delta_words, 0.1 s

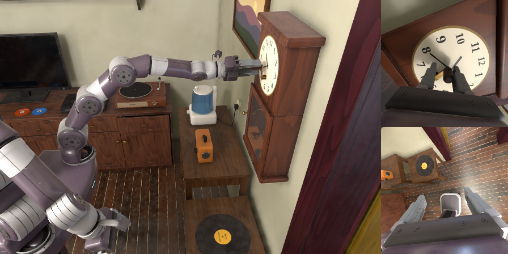R -189 708 455, 37 90 23, 6 22 -97, 94. L 245 455 1024, 100 -1 9, 3 -87 -48, 40. Camera 1997, 0 58 81, 100 1 0

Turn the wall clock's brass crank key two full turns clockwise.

R away 2 L left 2 up 1 away 5 tipnear 28 tipright 3 close 1
